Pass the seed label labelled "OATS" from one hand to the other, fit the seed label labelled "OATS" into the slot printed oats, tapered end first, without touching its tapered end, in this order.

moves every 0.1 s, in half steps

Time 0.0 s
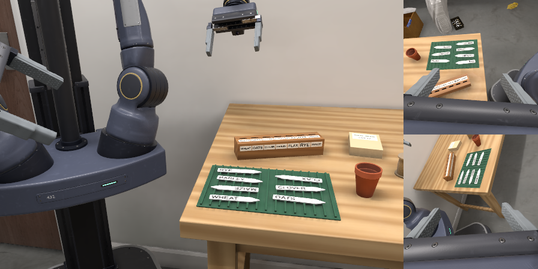C522 R447537374569560541518541411110e356483407 L518533473488568428405513528110e449479517

R498498502500500500460 L498500502500500500460
R504502504496496500460 L498500502500500500460
R514506508490488498460 L498500500498498500460
R524512512482482496460 L498502500
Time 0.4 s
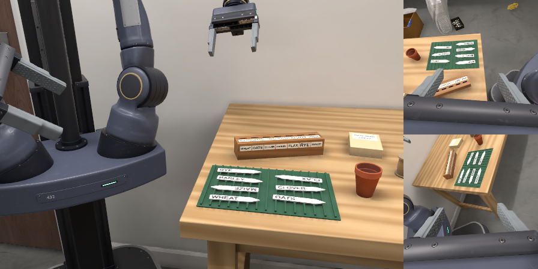C522 R449538375567561542523537410086e357484406 L518533473488567427405513527089e449479517

R532516515476476496460 L498504500496496498460
R536516515472472496460 L498504498496496498460
R536516517472472494467 L496504498496498500462
R536518517472472494500 L498506498496498500500
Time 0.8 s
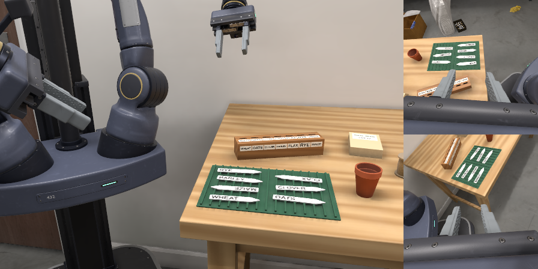C522 R456542378561567542542518411031e361485403 L518534472490565425404514525046e447479517

R536518517472472494500 L498506500496496498500
R536518515472470494500 L496504498496496498500
R536518515472472496500 L496504498496498500500
R536516515472472496500 L498504498496498500500
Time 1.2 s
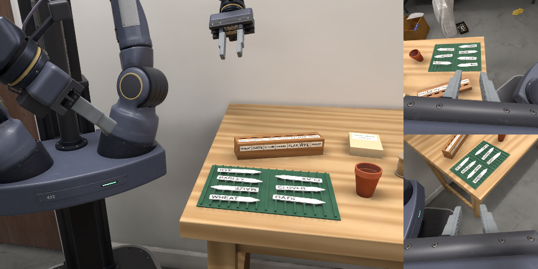C522 R464546381555573541560500420031e367486400 L518535471492563423404515523032e446479517

R538516517472472494500 L498504500496496500500
R536518515472472494500 L496504500496496498500
R536518515472472494500 L496504500496496498500
R536516515470470493500 L496504498494496498500
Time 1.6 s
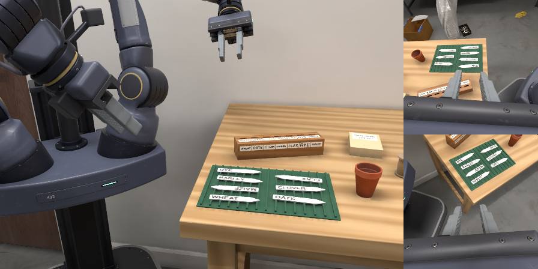C522 R472549384551578536574482436031e374487398 L517537471495561421403517519032e445480518

R538516515470470493500 L496504498
R536518515472472496500 L496504498496498500500
R536518515472474496500 L498504500496498500500
R536516515472472496500 L496504500496496500500
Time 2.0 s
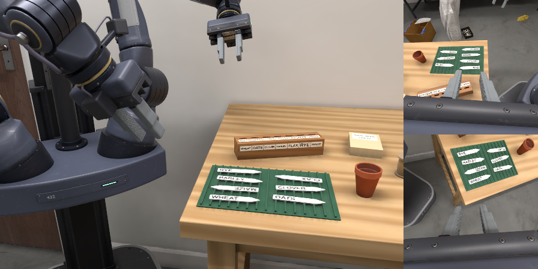C522 R480553387546583530585468457031e381489398 L517538470496559419403518517032e445480518

R536516513472472494500 L496504500496496498500
R538516513472472494500 L496504498496496498500
R538516515472470494500 L496504498496498498500
R538516513472472494500 L496504498496498500500
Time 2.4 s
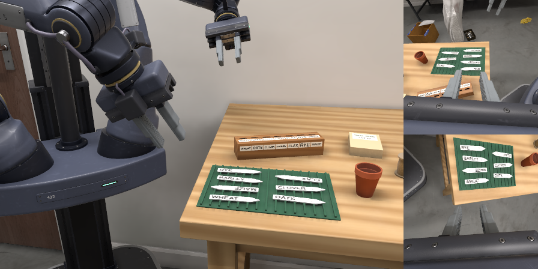C522 R488557389544587523589459483031e388490398 L517539470499557417403519514032e443480518

R536516513472472494500 L496504498496496500500
R538516513472472494500 L496504498496496500500
R538516513472472496500 L496504500496496498500
R538516513472472496500 L496504500496498498500
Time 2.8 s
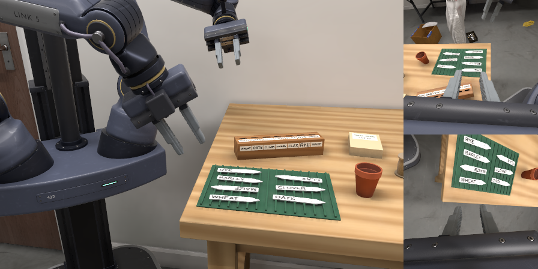C522 R496561392544589514589455510031e395492400 L516540469502554416403520511032e442480519

R538516513470470493500 L496504500496496500500
R538514513472472494500 L496504498496496500500
R536514515472472494500 L496504498496496498500
R538514513472472494500 L496504498496498498500
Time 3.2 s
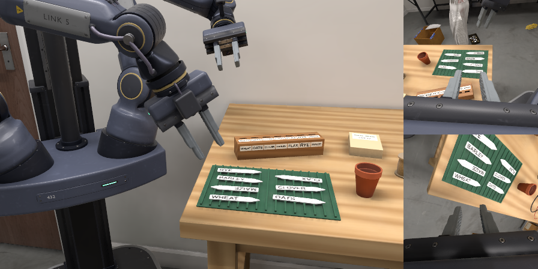C522 R504564394546589506582456537031e401493402 L516541469504552414403521508032e441481519

R538516513472472494500 L496504500496498498500
R540514513472472494500 L496504498496496500500
R538514513472472494500 L494504498496496500500
R538512513472472494500 L494504498496498500500
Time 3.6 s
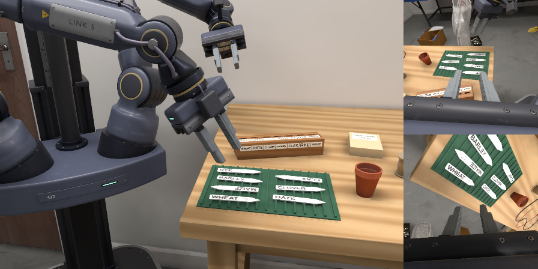C522 R513567397549587498570462560031e408495404 L516542468506549413402521505032e441481520

R538514513472472496500 L496504498496498498500
R540512515472470494500 L496504498496496498500
R538514515472472494500 L496504500496496498500
R538514515472472494500e528516508 L496504500496496500500
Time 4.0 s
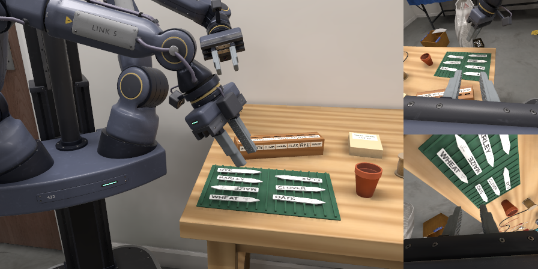C522 R521571399553584491554474580031e414498407 L515543468509547412403523502032e440481520

R538512513472472494500 L496504498496498500500
R540514513472470494500 L494504498496498500500
R540516515472472494500 L496504498496496498500
R536524513474474494500 L496502498496496498500
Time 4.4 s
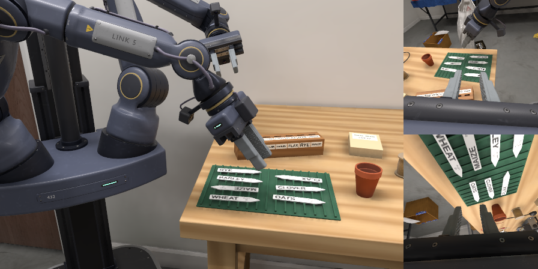C522 R530574402559580486536490593031e420502409 L515545468511544411403523499032e440482520

R532528513476476496500 L494502498496498500500
R522534508482482496500 L496502500496498500500
R514540506488490498500 L498502500
R506532504494496498500
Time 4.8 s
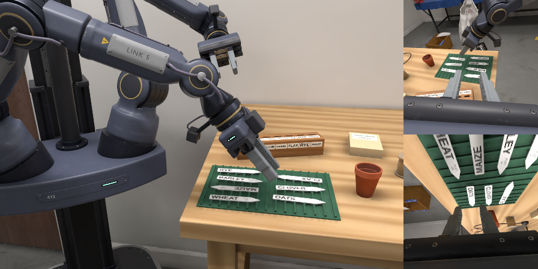C522 R535582404562577484525500597031e426506411 L515545467512542410403523498032e440482521

L496498500
hold
R496498500
hold
hold
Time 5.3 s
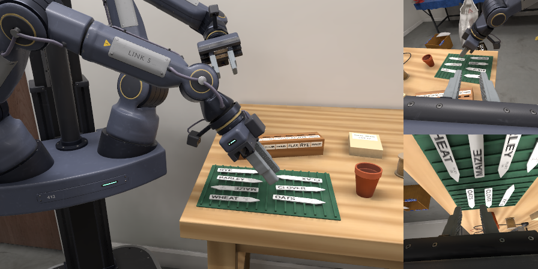C522 R535583404562577484525500597031e426506412 L515545467512542410403523498032e439482521

hold
R496496500 L496498502
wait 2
L496498500
R498498500
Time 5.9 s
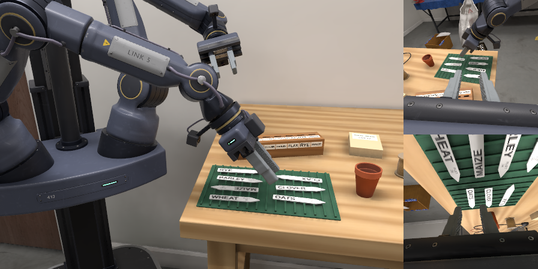C522 R534583404562577484525500597031e426506412 L514545467512542410403523498032e439482521

R500500500
R506512498
R512524498
R516532496
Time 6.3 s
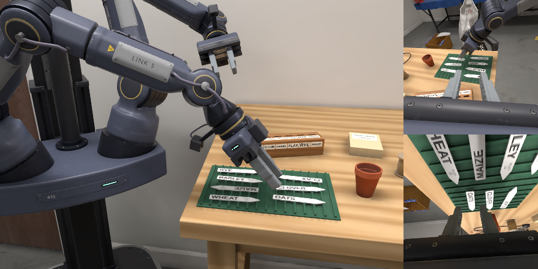C522 R537586403562577484525500597031e428508412 L514545467512542410403523498032e439482521

R516532496
R510530498
R504524500
R500516500
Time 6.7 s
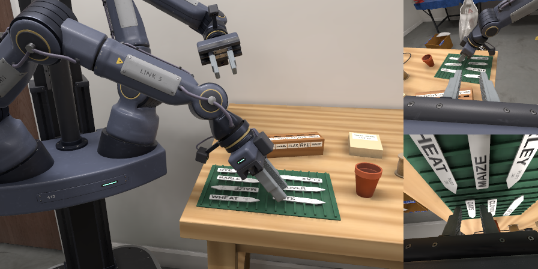C522 R539592403562577484525500597031e431513412 L514545467512542410403523498032e439482521

R498512500
hold
hold
hold
R498498502502500500468
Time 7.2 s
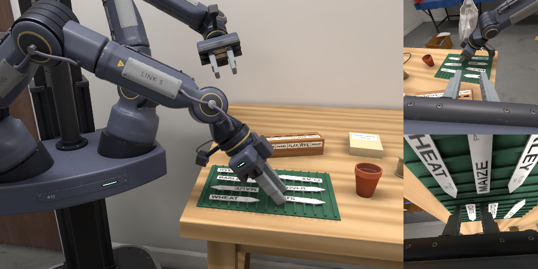C522 R539593403562577484525500597031e432514412 L514545467512542410403523498032e439482521

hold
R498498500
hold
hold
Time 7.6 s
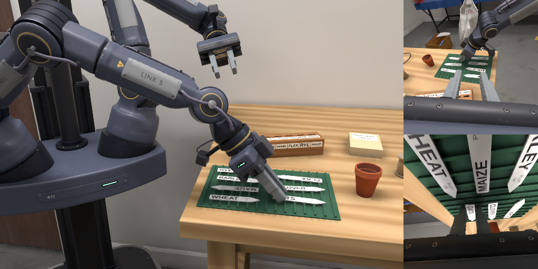C522 R539593403562577485525499597015e432514412 L514545467512542410403523498032e439482521

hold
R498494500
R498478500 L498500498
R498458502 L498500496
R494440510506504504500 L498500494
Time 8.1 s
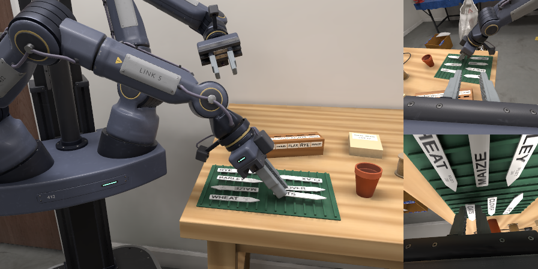C522 R539590403562577484525499597015e431512411 L515545467512542410403523498032e439482521

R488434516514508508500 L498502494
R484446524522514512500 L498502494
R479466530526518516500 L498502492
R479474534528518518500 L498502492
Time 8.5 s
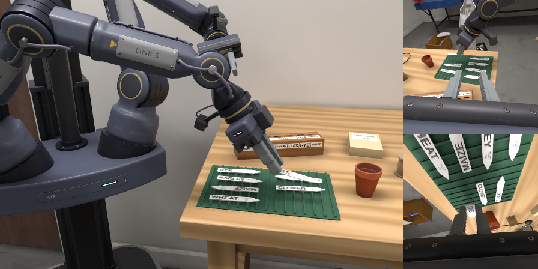C522 R536579407554583490534489593015e429509411 L515546465512542410403523498032e440482521

R479474534530518519500 L498502492
R477476536530518519500 L498502492
R477476536530518519500 L500502494
R479476536530518517500 L500502494
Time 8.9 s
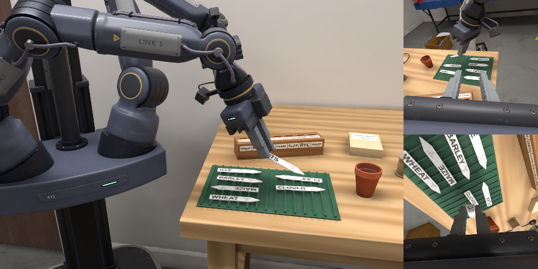C522 R532574414542591502548476584015e430510412 L515547464512542410403523498032e441482521

R479474534530518517500 L498502492
R479474534530518519500 L496502492500500498500
R479474534528518518500 L498502494
R479474536528518518500 L500502494
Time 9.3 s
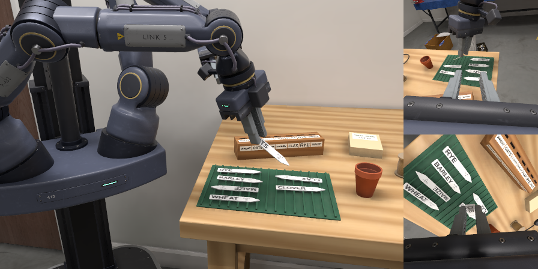C522 R528569421532593517562466570015e431512413 L515548462512542410403524498032e442482521

R479472536528518518500 L498502492
R479472536530520519500 L498502492
R479472536530520517500 L498502492
R479472536530520517500 L498502492
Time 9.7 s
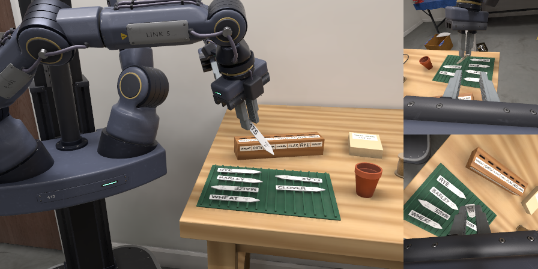C522 R525564429523592532576462553015e433513413 L516548460512542410403524498032e443481521

R479472534528518516500 L498502492
R481470536530518519500 L498502494
R481470536530518519500 L498502494
R481470536530518519500 L498502494
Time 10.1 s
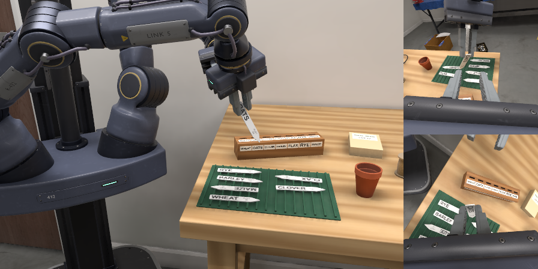C522 R521558436517586548587464534015e433515413 L516549459512542410403524498032e444481521

R479470536530518517500 L498502492
R481470534530518517500e492504482 L498502492
R481470534528518516500e490502480 L498502492
R483472530526516516500 L500502494
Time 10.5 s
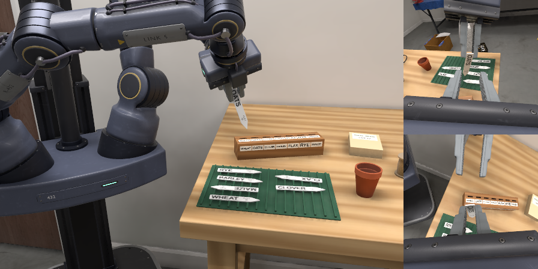C522 R518552443514576563594470516015e431515409 L516550457512542410403523498032e445481521

R486474528522514514500 L500500496
R488480522518512510500 L498500496
R490484518514508506500
R494492508508504504500
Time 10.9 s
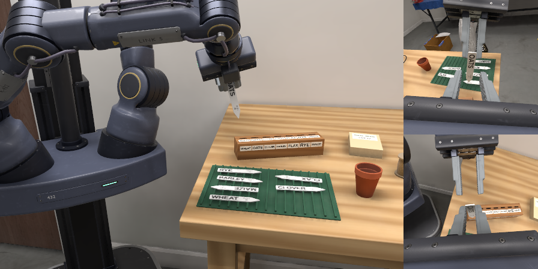C522 R516548447514569571597476504015e429514407 L516550456512542410403524498032e446481521

hold
hold
hold
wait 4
L498504488506496500500
